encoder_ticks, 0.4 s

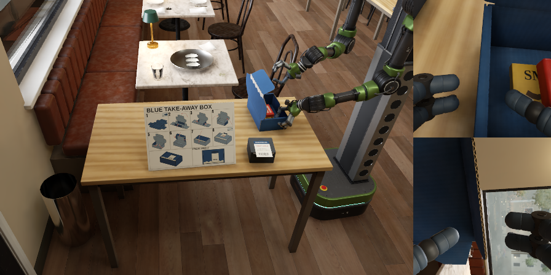R joints -34 -4 107 -24 -69 37, 586 -24 264, 99 -1 -14, 14 -1 99, 44, tips 0 -31 129, 12 30 130, -12 29 130. L joints -6 -4 81 56 -45 48, 577 115 53, 71 -1 -71, -1 -100 0, 43, tips 0 31 129, 12 -30 131, -12 -30 131. Torso joints 758. Base. Camera 1270 1470 1173, -17 -74 -65, -98 20 3
1659,2003,3268,1774,1269,2466,44,0,-31,129,12,30,130,-12,29,130,1982,2006,2970,2685,1533,2599,43,0,31,129,12,-30,131,-12,-30,131,758,0,0,2048

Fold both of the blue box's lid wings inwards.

1658,2002,3269,1773,1268,2466,44,0,-31,129,12,29,130,-12,29,130,1980,2004,2972,2684,1534,2601,44,0,31,129,12,-30,131,-12,-30,131,758,0,0,2048
